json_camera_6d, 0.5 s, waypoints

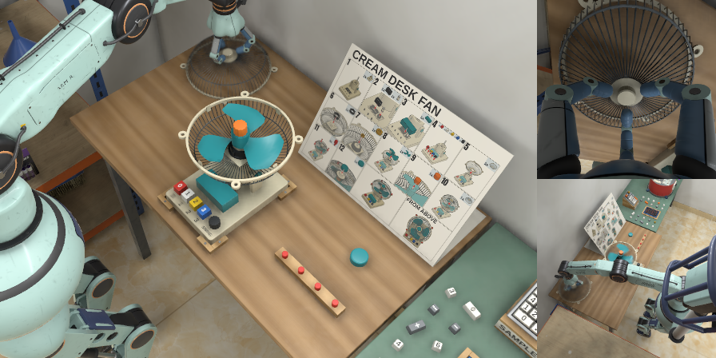R -108 -335 1604, 0 58 82, 54 69 -49, 42, tips 0 -29 133, 26 14 133, -25 15 133. Base. Camera 1168, 0 -58 -81
{"arm": {"position": [-0.108, -0.335, 1.604], "rotation": [0.843, -0.437, 0.312, 0.537, 0.690, -0.485], "gripper": 0.042, "thumb": [0.000, -0.029, 0.133], "index": [0.026, 0.014, 0.133], "middle": [-0.025, 0.015, 0.133]}, "base": [0.000, 0.000, 0.000]}

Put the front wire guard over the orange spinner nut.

{"arm": {"position": [-0.108, -0.335, 1.604], "rotation": [0.843, -0.437, 0.312, 0.537, 0.690, -0.485], "gripper": 0.027, "thumb": [0.000, -0.021, 0.133], "index": [0.017, 0.010, 0.132], "middle": [-0.018, 0.010, 0.133]}, "base": [0.000, 0.000, 0.000]}
